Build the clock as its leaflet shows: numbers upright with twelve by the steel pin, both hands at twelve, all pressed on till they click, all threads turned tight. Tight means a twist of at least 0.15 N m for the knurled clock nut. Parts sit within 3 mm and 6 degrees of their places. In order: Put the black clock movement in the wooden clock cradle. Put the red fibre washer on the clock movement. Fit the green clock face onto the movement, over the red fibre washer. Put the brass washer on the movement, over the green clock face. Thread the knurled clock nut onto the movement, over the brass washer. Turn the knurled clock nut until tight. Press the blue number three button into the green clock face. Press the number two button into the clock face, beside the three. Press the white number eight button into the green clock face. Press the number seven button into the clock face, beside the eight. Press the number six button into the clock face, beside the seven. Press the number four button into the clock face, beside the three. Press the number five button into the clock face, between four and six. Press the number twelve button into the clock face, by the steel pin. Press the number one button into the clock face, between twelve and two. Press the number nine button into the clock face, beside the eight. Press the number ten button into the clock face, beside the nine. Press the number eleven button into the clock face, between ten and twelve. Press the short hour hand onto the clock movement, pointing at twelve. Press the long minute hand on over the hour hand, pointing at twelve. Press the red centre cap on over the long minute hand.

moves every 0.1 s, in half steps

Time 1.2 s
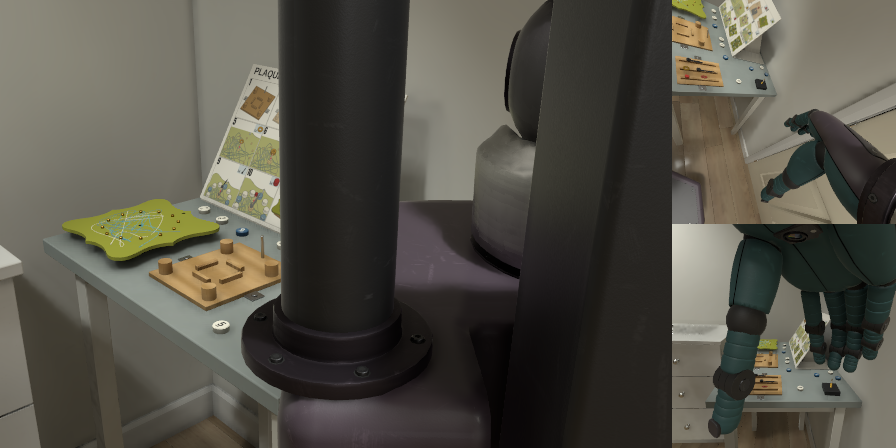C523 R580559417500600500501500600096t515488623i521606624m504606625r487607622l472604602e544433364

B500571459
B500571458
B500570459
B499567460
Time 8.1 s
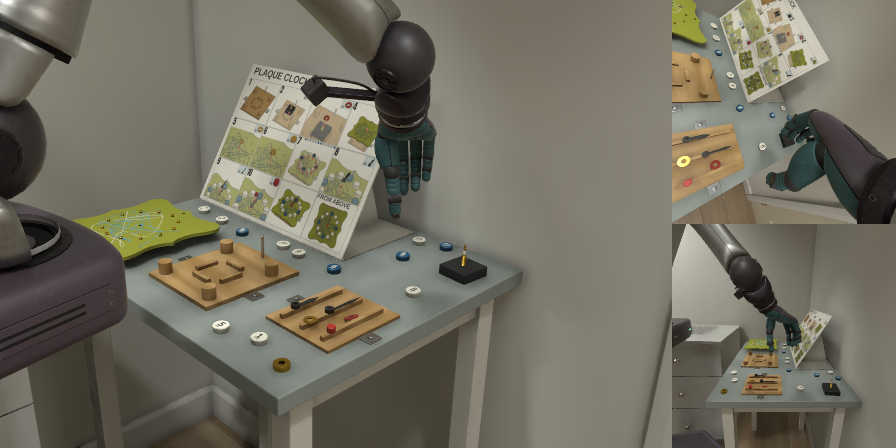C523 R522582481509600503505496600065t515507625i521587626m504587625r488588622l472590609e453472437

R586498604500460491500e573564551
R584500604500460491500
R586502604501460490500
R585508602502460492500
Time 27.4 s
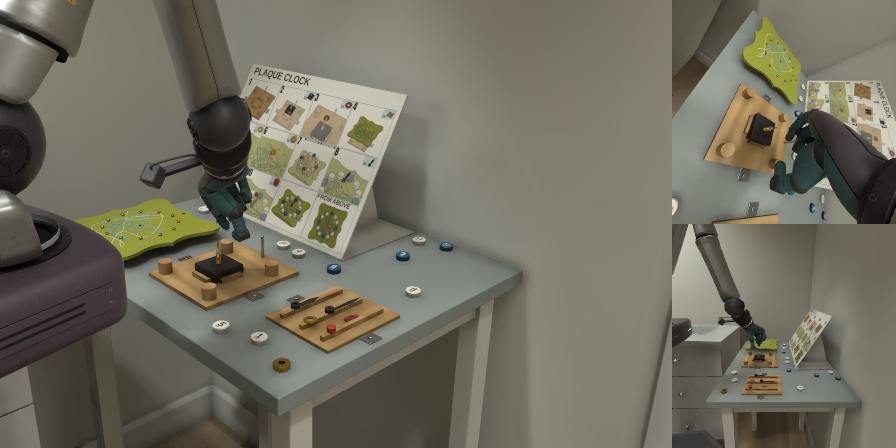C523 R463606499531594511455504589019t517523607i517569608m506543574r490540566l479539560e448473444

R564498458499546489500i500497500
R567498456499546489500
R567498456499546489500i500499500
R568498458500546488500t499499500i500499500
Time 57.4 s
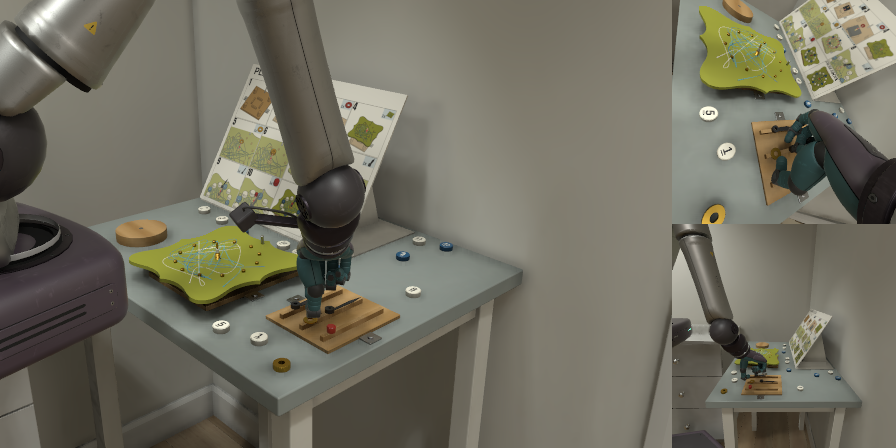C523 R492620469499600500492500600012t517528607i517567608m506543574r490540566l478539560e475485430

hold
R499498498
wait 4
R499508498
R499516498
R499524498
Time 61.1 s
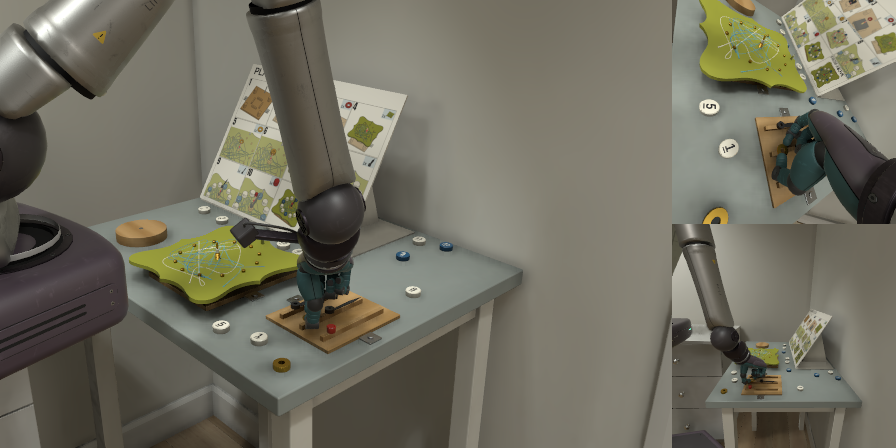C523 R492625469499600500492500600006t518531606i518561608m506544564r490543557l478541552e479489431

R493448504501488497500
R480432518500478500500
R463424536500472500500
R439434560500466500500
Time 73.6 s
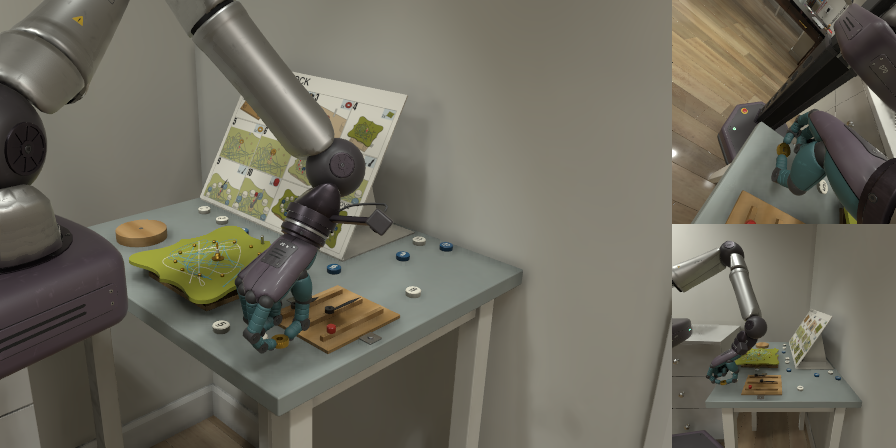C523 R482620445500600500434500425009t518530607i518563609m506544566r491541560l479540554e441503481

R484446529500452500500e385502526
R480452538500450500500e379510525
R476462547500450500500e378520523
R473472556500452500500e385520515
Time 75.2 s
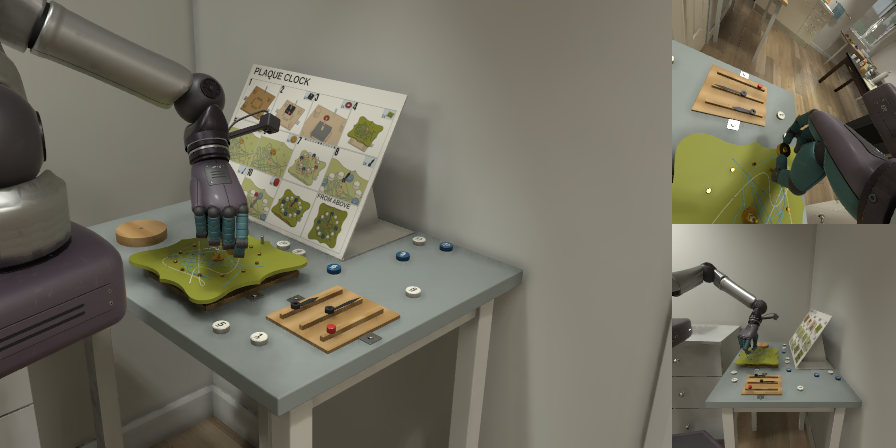C523 R462609489500600500537499407009t518530607i518563609m506544566r491541560l479541554e377517481

R464500572500454500500e446534480
R467498566503458501500e455526481
R472498556501464502500
R477498546501472502500
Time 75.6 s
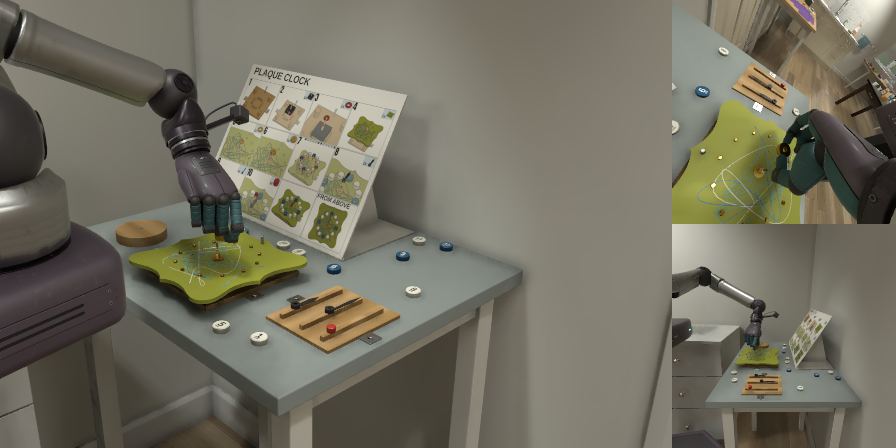C523 R456609502500600499561500421009t518530607i518563609m506544566r491541560l479541554e369521478

R483500536500478500500
R488500525502484499500
R493498513502490499500
R497498506
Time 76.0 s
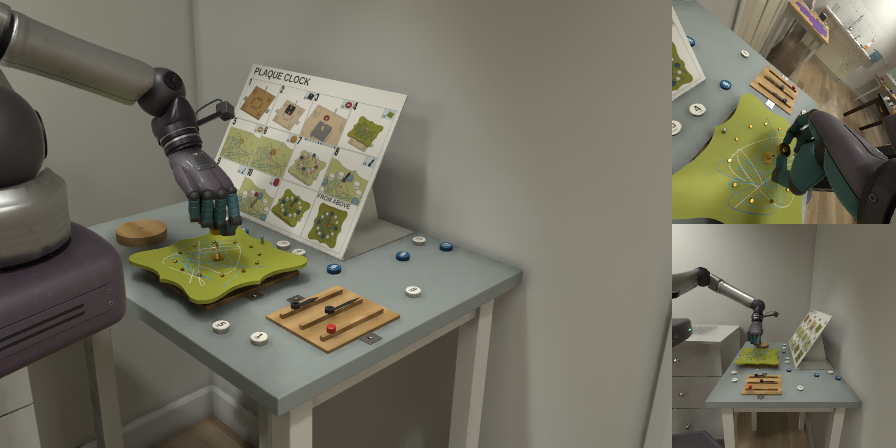C523 R453609507500600500570500428009t518530607i518563609m506544566r491541560l479541554e367521477

Rt499500499i500495497m500500501r499501500
hold
hold
hold
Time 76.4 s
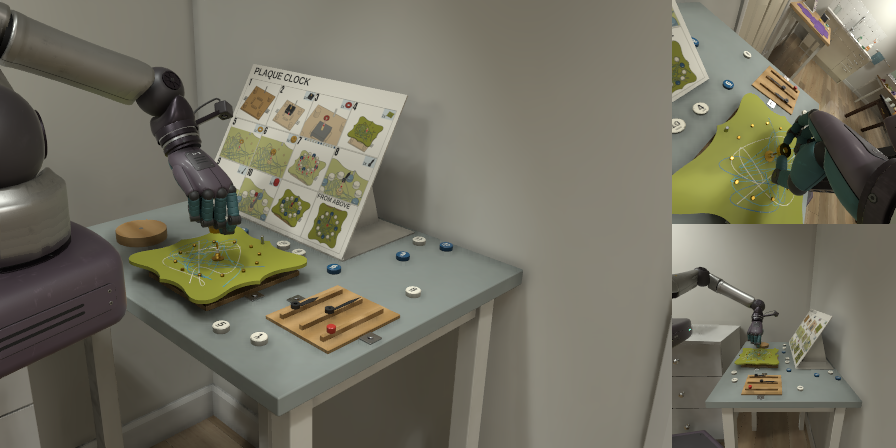C523 R453609508500600500570500429010t517529606i518562608m506544567r490541560l479541554e367521477

hold
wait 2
R501508497496500502500
R501518497496500505500
R501526497496500505500
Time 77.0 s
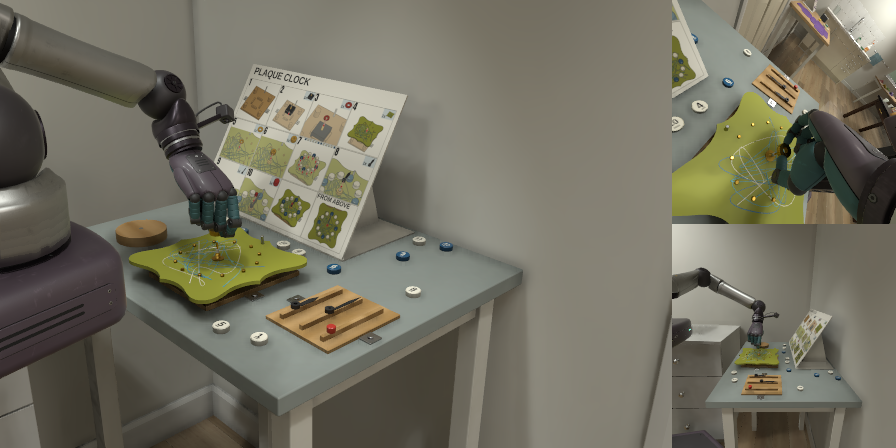C523 R453611508499600498570499429010t517529606i518562608m506544567r490541560l479541554e368522477

R501528497497500504500
R501526497
R501522497
R499520498
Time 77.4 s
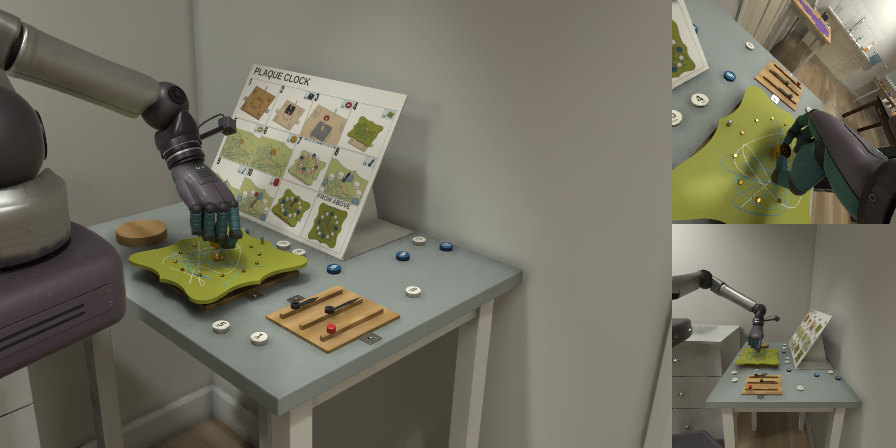C523 R453615508498600497570499429010t517529606i518562608m506544567r490541560l479541554e369524479

R499518498
R499516498
R501514497
R501510497
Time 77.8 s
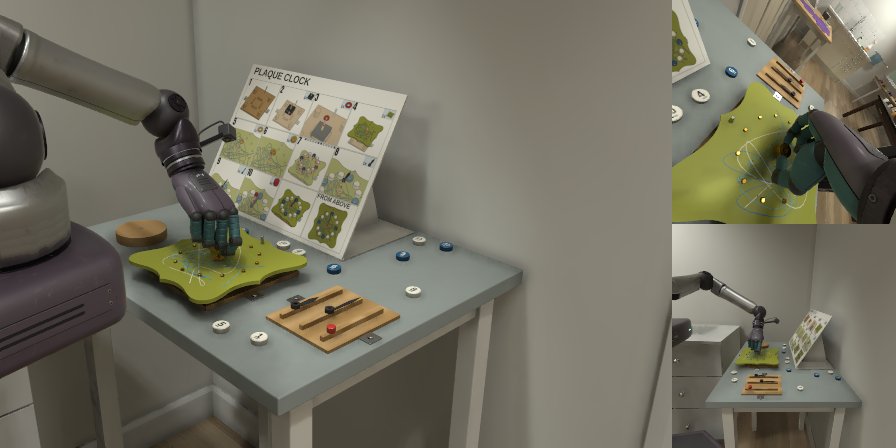C523 R453618508498600497570500429010t517529606i518562608m506544567r490541560l479541554e369526480

hold
hold
hold
R501502497502500499500t500502499i501495498
R500504496504500498500t500503499m500500499r500501499l500500499
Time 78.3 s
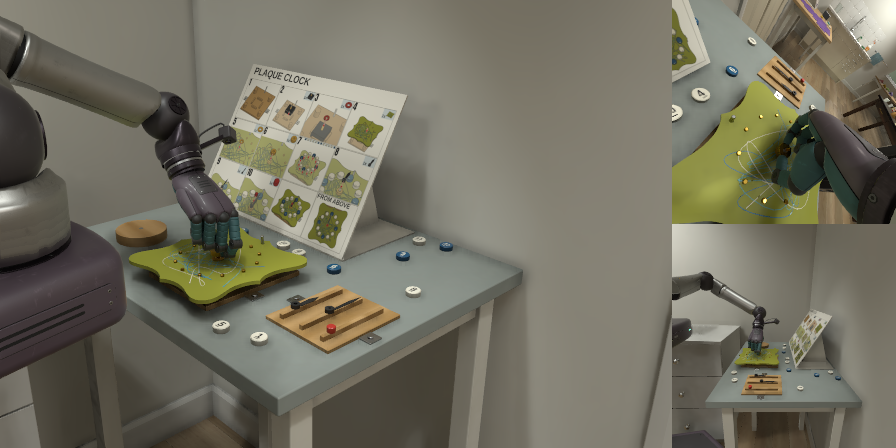C523 R453619508498600497570500429010t517529606i518562608m506544567r490541560l479541554e369527480

R500506496505500497500m500500498r500501498
R500506496505502497500i501494497r500501498l500500498
R499504498504518498500m500500498r500501498
R499502498502542499500t500504498m500501498l500501499
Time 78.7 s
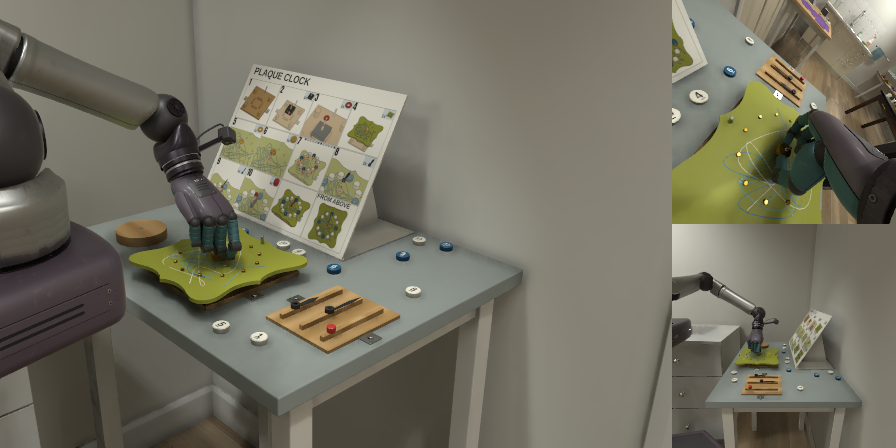C523 R453620508500600500568500427009t518529607i518562607m506544565r490542558l478541552e369527480

R500502500500572500500i501493497r500501499l500501499
R500502500500598500500t500505498i502492497r500500499
R500502500500612500500t500506497i502491496m500500499
R500502500500620500500t500507497i502490496
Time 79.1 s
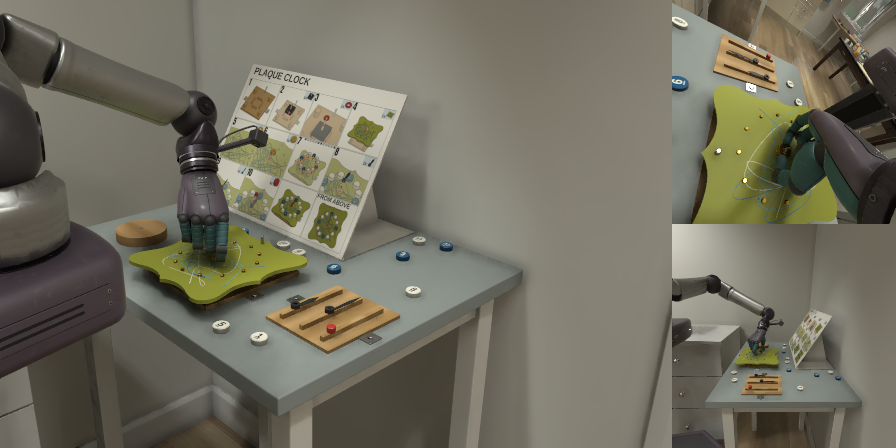C523 R453620508500600500527500404010t517529607i519563607m506545563r490543556l478542551e378530486

R502502499501622502500t500508496i501489495
R502502499501622502500
R502502499501622502500t501508497
R502502499499622503500e585500522
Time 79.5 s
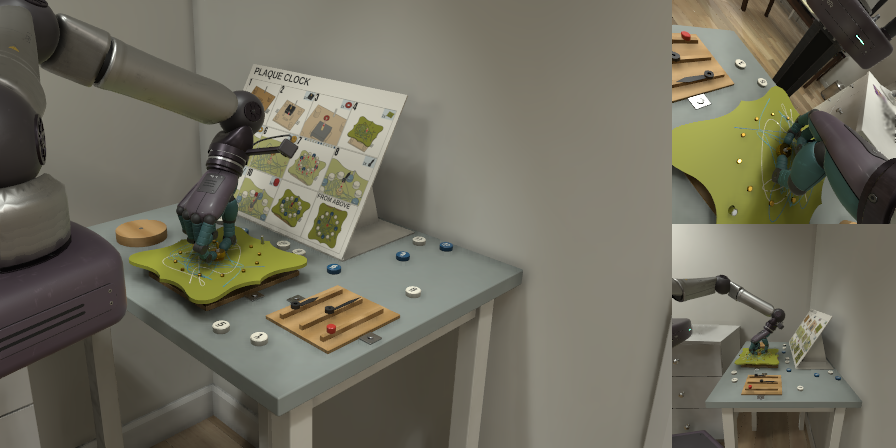C523 R453620508501600500452500413010t517529607i518563607m506545563r490543556l478542551e394531492

R502502499501624502500
R504502498501624502500
R504502498501624502500
R504502498501622502500
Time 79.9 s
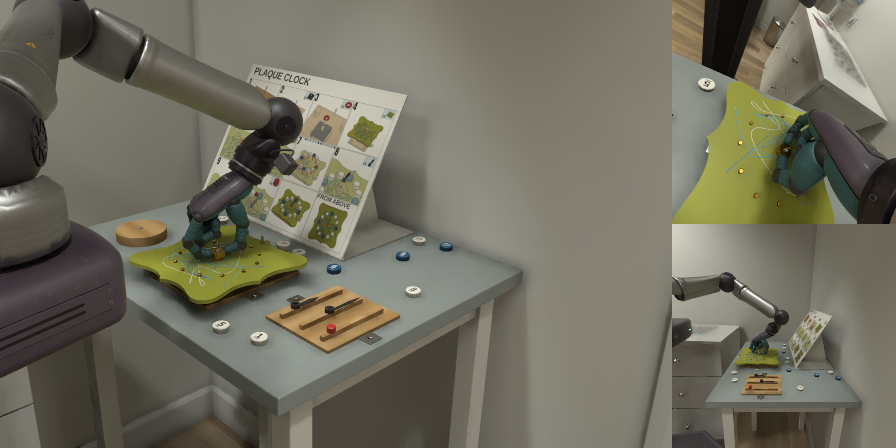C523 R453620508500600500410500456009t517530607i518563607m506545563r490543556l478542551e405528494

R504502498500622500500
R504502495500622500500e512468493
R504502495500624500500
R504502495500624500500
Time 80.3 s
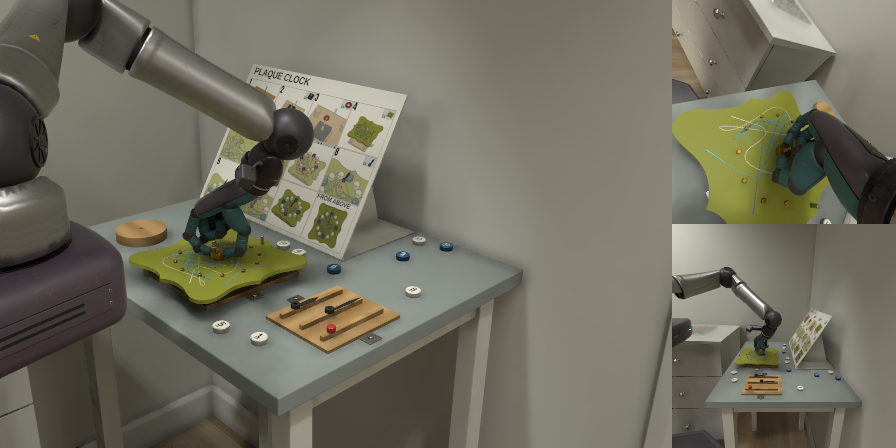C523 R453620509500600500405500533009t517530607i518563607m506545563r490543556l478542551e408522493

R504502495500622500500
R503502494500622500500e467460481
R503502494500622500500
R503502494500624500500
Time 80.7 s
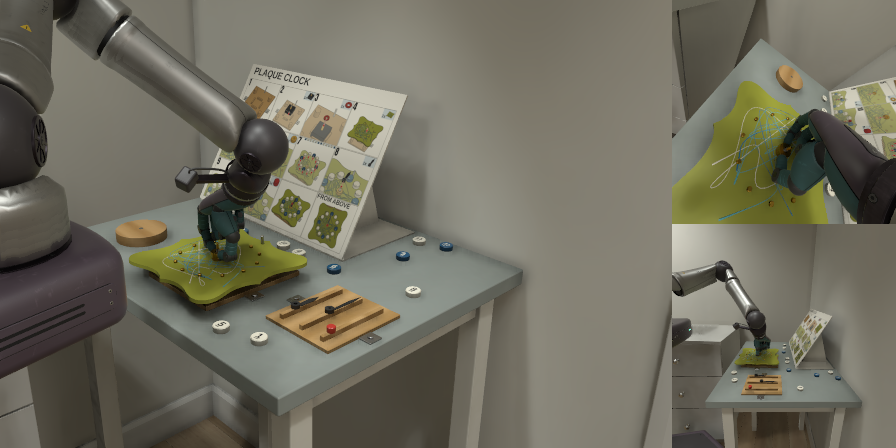C523 R453620509499600500448500586009t517530607i518563607m506545563r490543556l478542551e404515490

R502502492499624498500e430460468
R501502493499624498500
R501502493499622498500e410466456
R501502493499622498500
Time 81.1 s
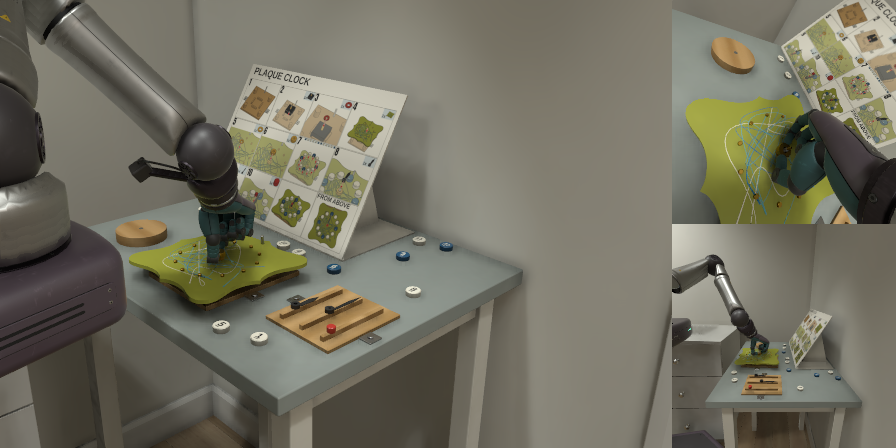C523 R454620508499600500516500599009t518529607i518562607m506545563r490543556l478542551e392508484

R501502493499622498500
R498502492499620498500
R498502492500604500500
R498502492500582500500t499506497i501492497
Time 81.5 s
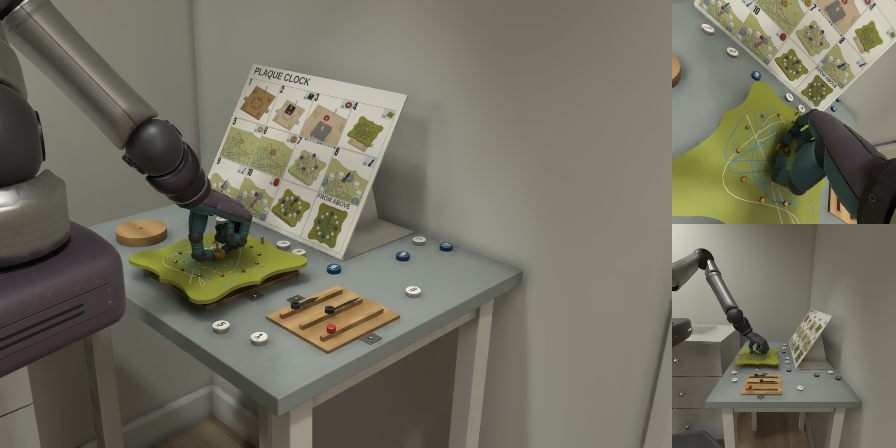C523 R454620508499600500572500570009t518530607i518562607m506545563r490543556l478542551e382501476

R497502495500552500500t500502499i501497499
Rt500499500i500501500
Rt500496500i500503500
R501502497t499494500i499504500
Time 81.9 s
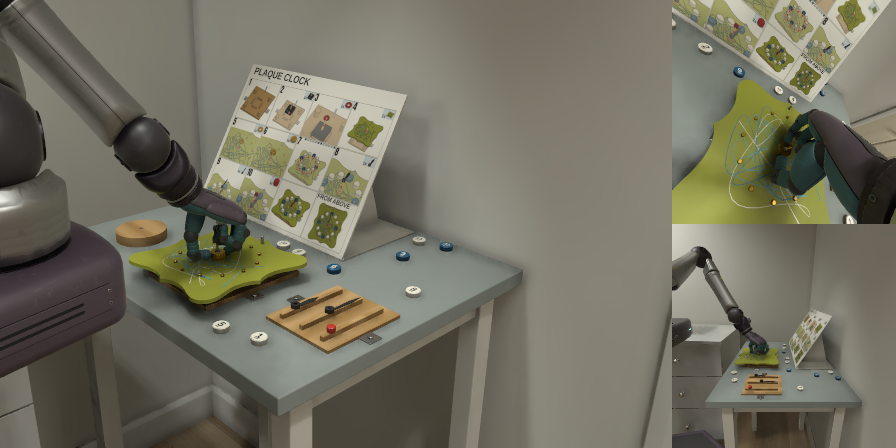C523 R453620508499600500582500557013t518527607i518565607m506545563r490543556l478542551e381499474

Rt498490501i498511500m500499505r500499502l501498502
R501498497500498500500t499493501m500499506r500498507l500499503
R502496499500480500500t499497500i499506500m500500506l500498506e495510503
R502496499500456500500t500500499i500501500m500500506r500499503
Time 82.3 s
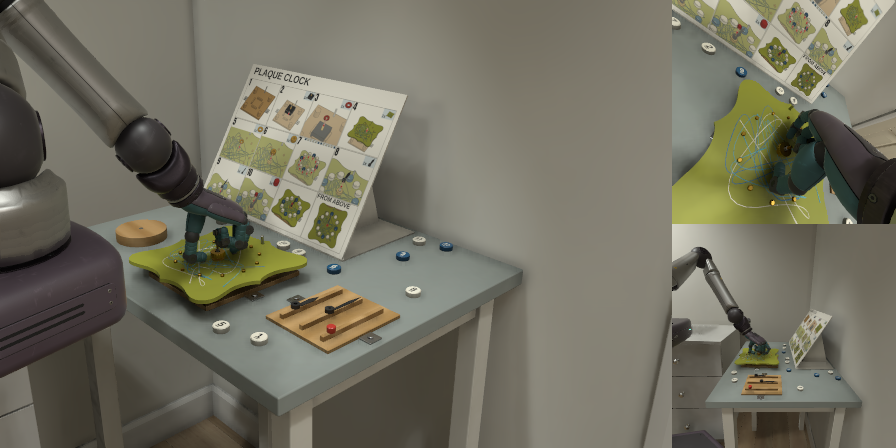C523 R454620508500600500579500561025t516519607i516575608m506544569r490541563l478540556e381500474

R504496498500422500500m500499505r500500502l500500503
R504496498500396500500r500500502l501500502
R502498499500380500500m500500502
R500498500501372502500r500500502e582544558
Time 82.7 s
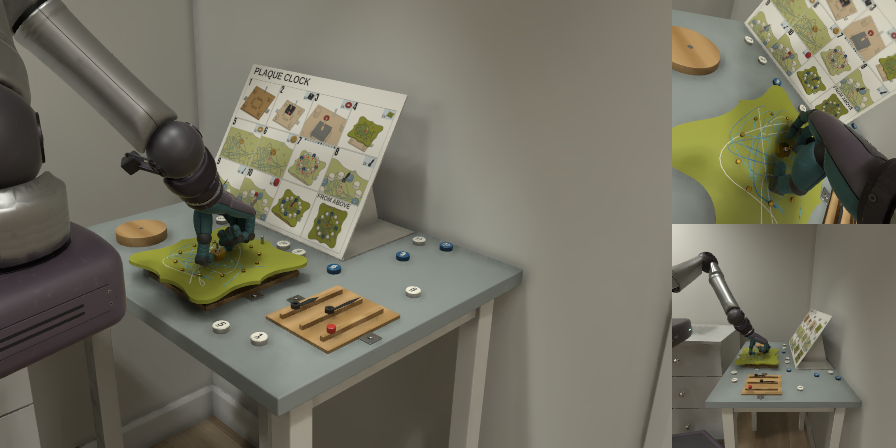C523 R454620508501600499533501595025t517520606i516575608m506543574r490541565l479539559e385505479

R500498500502370504500l500500501
R499498498502368504500e589548551
R498498496502368504500
R498498496501368502500
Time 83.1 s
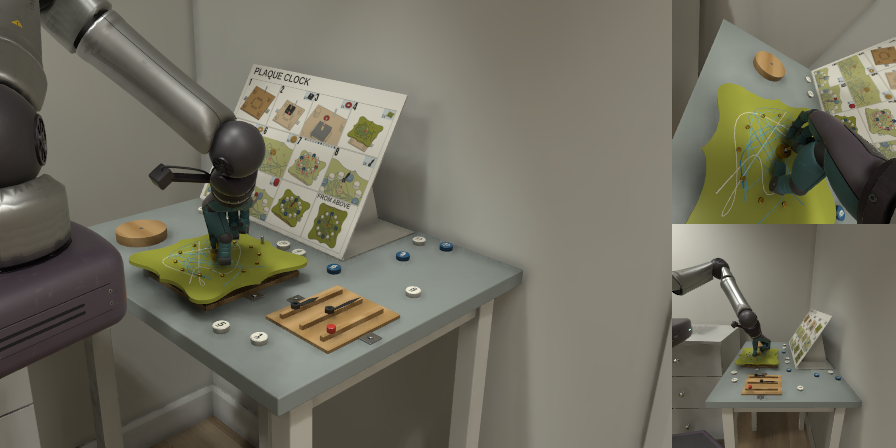C523 R453620509501600499459501591025t517520606i516575608m506544574r490541566l478539559e399512488

R500498496501370502500e562550530
R501500497501370502500
R499500498499370503500
R499498498499368503500e518550517
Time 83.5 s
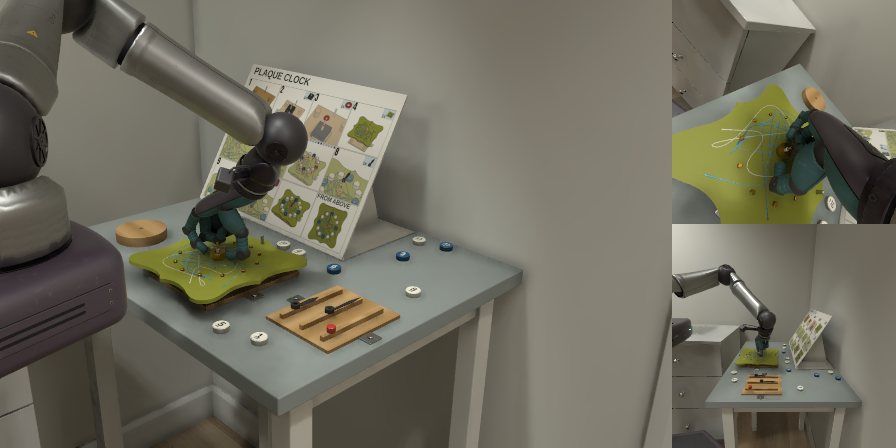C523 R453620509501600500408501539025t517520606i516575608m506544574r490541566l478539559e407520492

R498498496499368503500
R500498496499370503500
R500498496500370500500
R500498496500370500500e461536503
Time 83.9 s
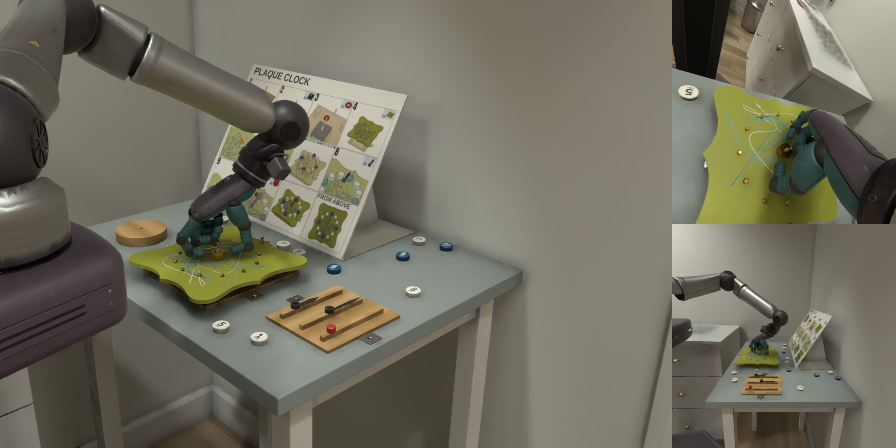C523 R453620508500600500404500474025t517520606i516575608m506544574r490541566l478539559e406527494

R498500496500370500500
R498500496498370501500
R498500496498370501500
R501498497500370500500e412520480
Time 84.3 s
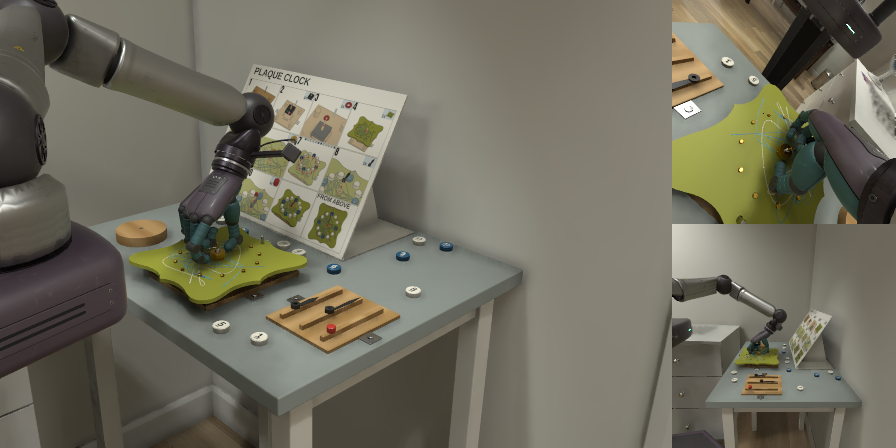C523 R453620508500600500456500410025t517520606i516575608m506544574r490541566l478539559e396531493

R501498497500370500500
R500498496500370500500t500504500i500495500
R500498496500370500500
R502498495502374499500
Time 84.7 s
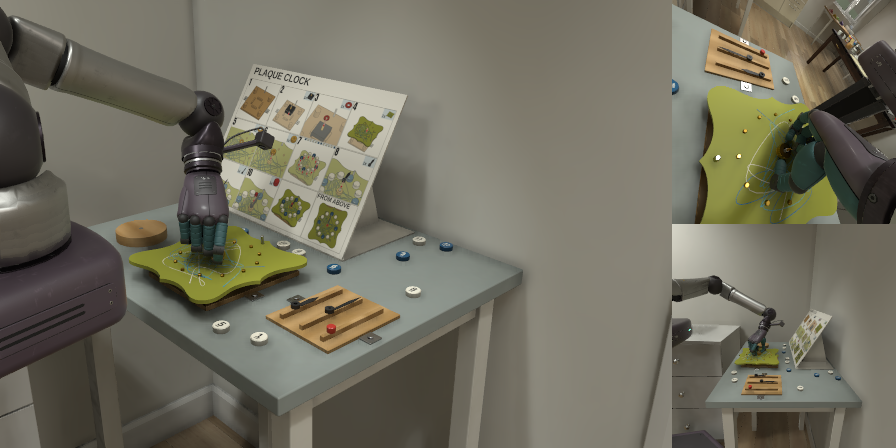C523 R453620508499600500520500402020t517522606i517571608m506544574r490541566l478539559e380531487

R503498496501390497500t500499500i500499500
R501498497501414497500t500501499i500497499m500500499r500500499l500500499
R501498497501446497500t500501500i500499500m499500500r500499500l501500500
Rt500502499i500497499m500500499
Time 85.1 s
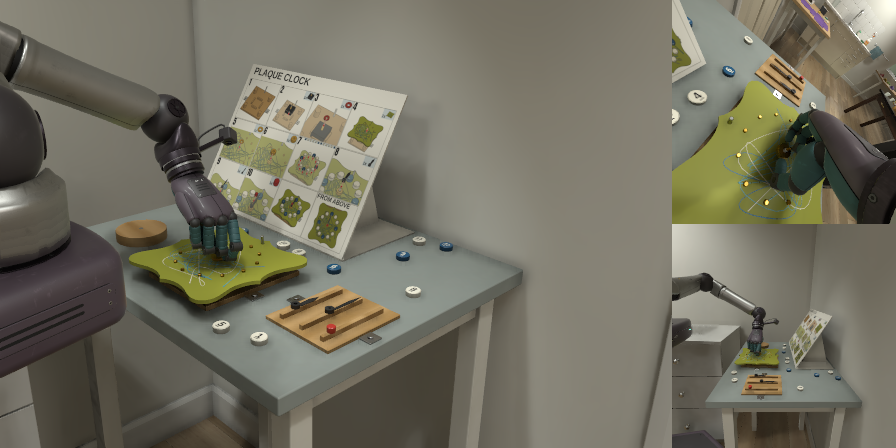C523 R453620507500600500569500428017t517524606i517568607m506544574r490540566l479539559e369528480

Rt500500501i500501500m500500501r500500501l500500501
hold
Ri500502501
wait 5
Rt501505500i500495500
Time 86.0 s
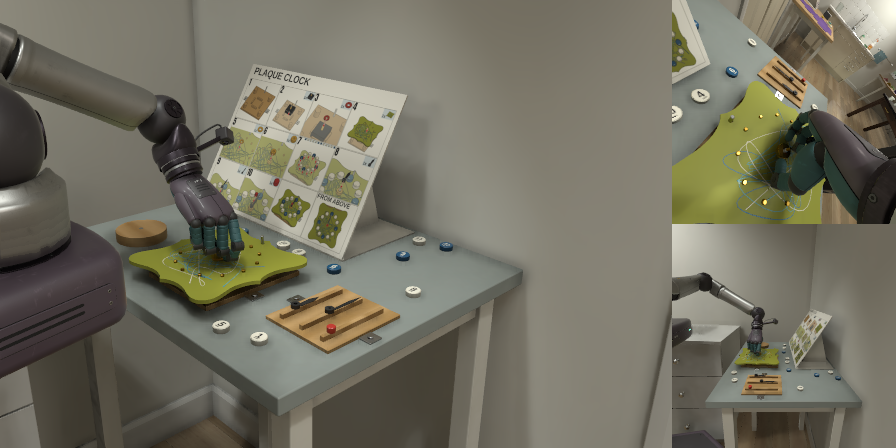C523 R453620507500600500570500429018t517524607i517570608m506544575r490540566l478539560e367528479

hold
R501498497500502500500i501495500
Rt500498500i501495500
Rt500497499i501495500
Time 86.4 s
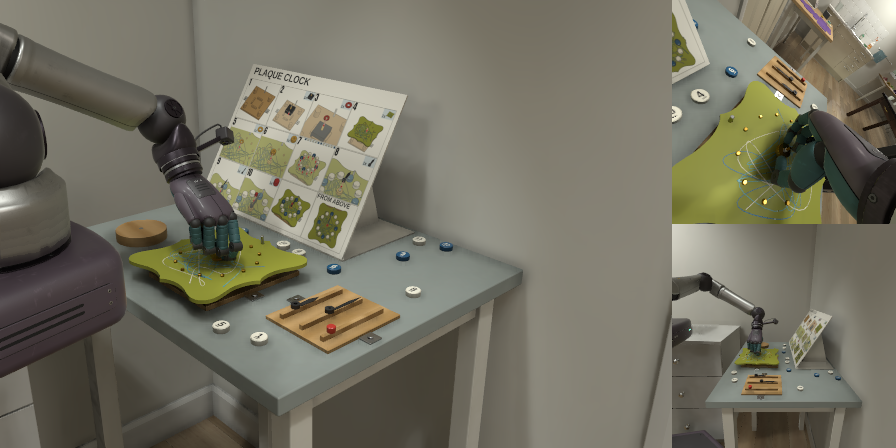C523 R453620507500600500570500428011t517527607i518564608m506544575r490540566l478539560e368528479

R501500497500504500500i500495500
R499500498500518500500i500495500
R499498498501540502500t500502500i500498499
R498498501501572502500t500505499i501496497m500500498r500500498l501500498
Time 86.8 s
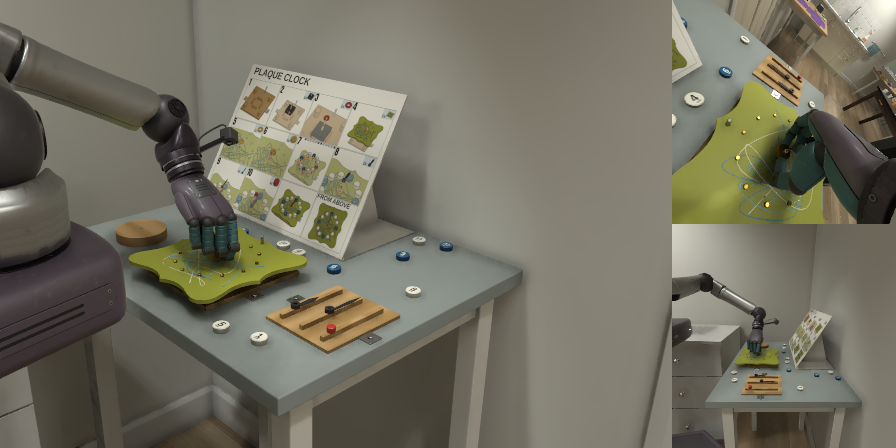C523 R453620507500600500563500422011t517525606i518560609m506544575r490540566l478539560e369529481

R498500501501596502500t501509497i502493495m500500497r500500497
R498500501500612500500t501508497i502491495m500500497r500500497l501500497
R500500500500618500500m500500497r500500497
R500500500498622501500m500500497r500500497l500500497
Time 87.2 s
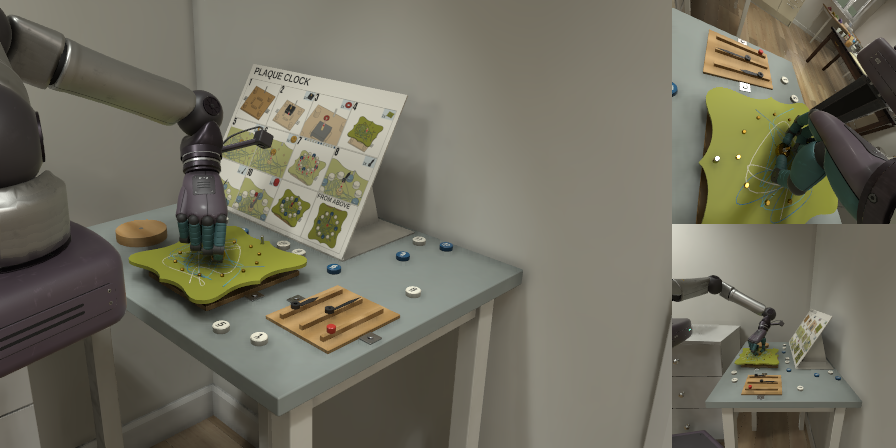C523 R453620508500600500510500400009t518529606i519562608m506544571r490540563l479539557e382531488

R502500499499622503500m500500497r500500497e597508536
R502500499499622503500m500500497r500500497l500500498
R502500499501622502500t499505497m500500497r500500497l500501498
R504500498500622500500
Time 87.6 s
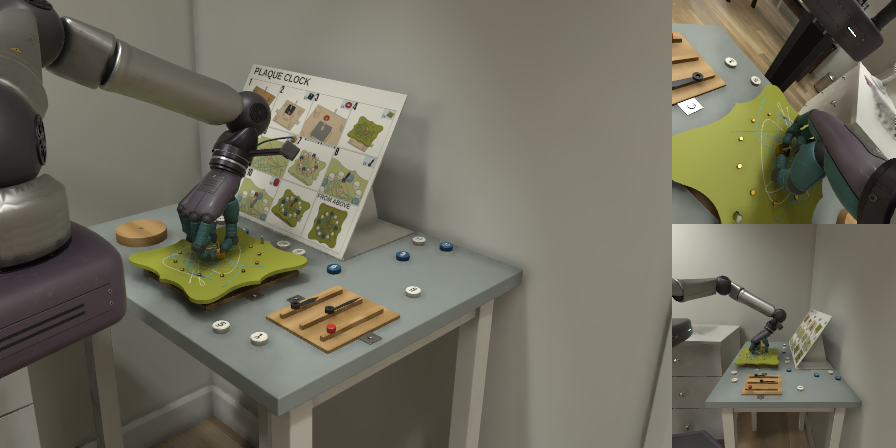C523 R452620508500600500444500417008t518530607i519562609m506544567r491540559l479540554e397532493

R504500498500622500500m500500497r500501498l500501498
R504500498500622500500
R504500498501622502500e538472500
R504500498501622502500m500501498r499501499l500501499
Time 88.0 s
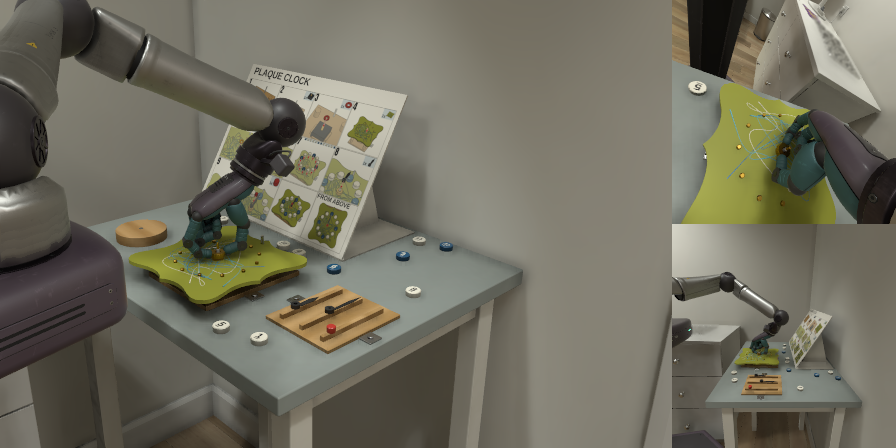C523 R453620509500600499407500464008t518530607i519562609m506544564r491541557l478541552e406527494

R504500498501622502500
R503500496500622500500
R504500495500624500500r500502499e491460487
R504502495499624498500
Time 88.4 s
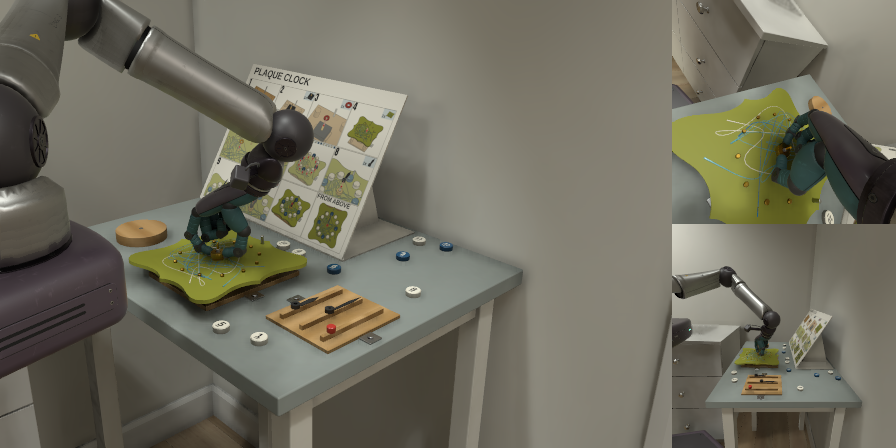C523 R453620509499600500405500533009t518530607i519562609m506545563r490542557l478542551e408521492

R503502494499622498500
R503500494501622497500e453458476
R503500494502622499500
R502502492500622500500e428462468
